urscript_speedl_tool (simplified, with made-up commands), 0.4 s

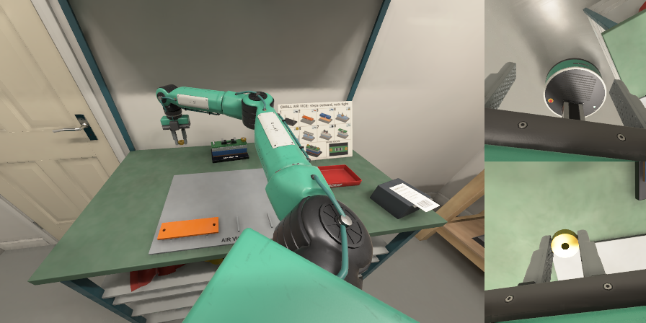R -287 371 672, 1 100 0, 99 -1 14, 29. L -632 184 60, 0 100 0, 53 0 85, 110. Base. Head -58 36. Camera 510, 0 59 81, 100 0 0

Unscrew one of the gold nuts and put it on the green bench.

right: speedl(in_tool([-0.016, -0.040, 0.155, 0.02, 0.00, 0.67]), a=5)
right: rq_move(255)
left: speedl(in_tool([0.000, 0.000, 0.000, 0.00, 0.00, 0.00]), a=5)
left: rq_move(0)
set_base([0.000, 0.000, 0.000])
set_head([0.00, 0.00])
